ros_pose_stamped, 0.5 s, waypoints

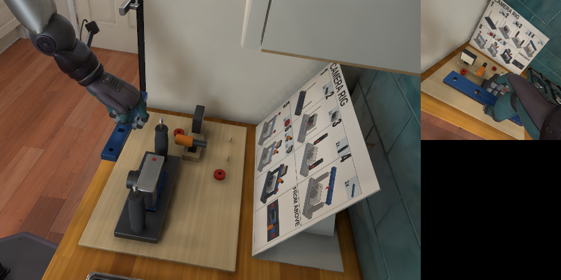R 424 249 136, -4 11 -99, 98 20 -2, 26, tips 15 27 124, 24 68 125, 6 68 125, -10 42 56, -22 42 51. Camera 753 -267 643, -18 72 -68, 94 33 10
pose: {position: {x: 0.4242, y: 0.2486, z: 0.1364}, orientation: {x: -0.633, y: -0.772, z: -0.027, w: 0.050}}
gripper: {position: 0.0258}
thumb: {thumb_x: 0.0147, thumb_y: 0.0272, thumb_z: 0.1238}
index: {index_x: 0.0240, index_y: 0.0680, index_z: 0.1252}
middle: {middle_x: 0.0058, middle_y: 0.0680, middle_z: 0.1247}
ring: {ring_x: -0.0105, ring_y: 0.0421, ring_z: 0.0562}
little: {little_x: -0.0221, little_y: 0.0418, little_z: 0.0510}

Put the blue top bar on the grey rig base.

pose: {position: {x: 0.4863, y: 0.1993, z: 0.2000}, orientation: {x: -0.633, y: -0.772, z: -0.026, w: 0.051}}
gripper: {position: 0.0112}
thumb: {thumb_x: 0.0190, thumb_y: 0.0630, thumb_z: 0.1086}
index: {index_x: 0.0217, index_y: 0.0503, index_z: 0.1197}
middle: {middle_x: 0.0052, middle_y: 0.0510, middle_z: 0.1179}
ring: {ring_x: -0.0107, ring_y: 0.0423, ring_z: 0.0561}
little: {little_x: -0.0214, little_y: 0.0410, little_z: 0.0516}
